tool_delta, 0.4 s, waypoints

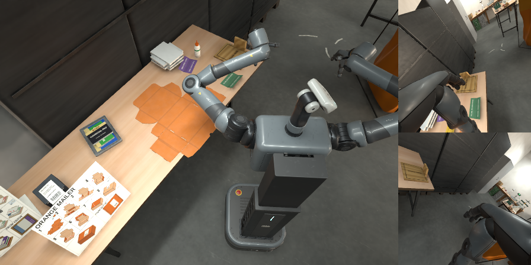R 673 1037 1000, 0 100 0, 6 0 100, 96, tips 17 -13 122, 29 106 123, 6 107 125, -18 107 121. L 249 985 1046, 1 100 0, -6 0 -100, 96, tips 17 13 122, 29 -106 123, 6 -107 125, -18 -107 121. Base. Camera 2237, -3 86 51, 100 4 0

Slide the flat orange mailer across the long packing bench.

R500500500500500500500 L500500500 B500500649
